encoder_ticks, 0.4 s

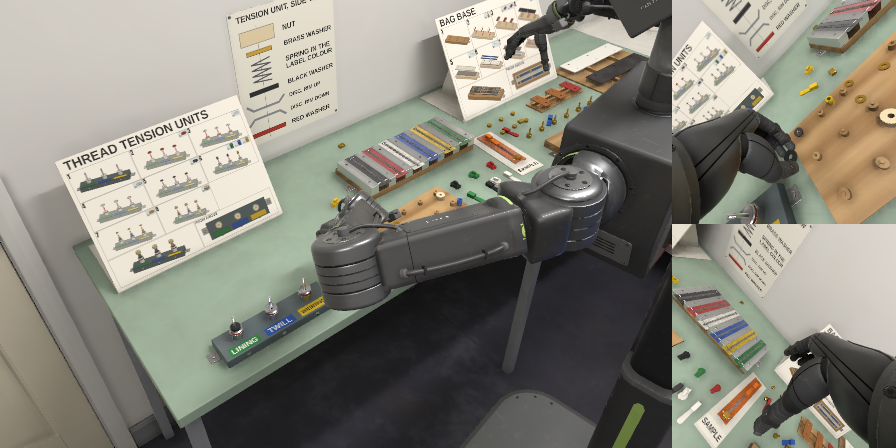R joints 35 91 -20 126 -103 71 -142, 442 -359 291, 0 0 -100, 100 0 0, 81, tips 13 -10 103, 18 89 104, 3 90 105, -11 90 102, -24 88 86. L joints 87 64 -116 117 36 -44 70, 487 238 70, 0 0 -100, -98 19 0, 12, tips 12 -25 105, 20 -50 106, 5 -50 105, -8 -34 52, -18 -34 47. Torso joints 779. Base. Camera -157 873 933, 54 -53 -65, -72 -69 -4
2441,3081,1815,3481,873,2856,433,81,13,-10,103,18,89,104,3,90,105,-11,90,102,-24,88,86,3037,2775,724,3385,2453,1542,2839,12,12,-25,105,20,-50,106,5,-50,105,-8,-34,52,-18,-34,47,779,0,0,2048

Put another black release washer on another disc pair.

2441,3079,1815,3480,872,2857,433,81,13,-10,103,18,89,104,3,90,105,-11,90,102,-24,88,86,3120,2919,717,3328,2645,1600,2606,0,13,-32,104,19,-45,105,5,-49,104,-9,-35,51,-18,-34,47,779,0,0,2048
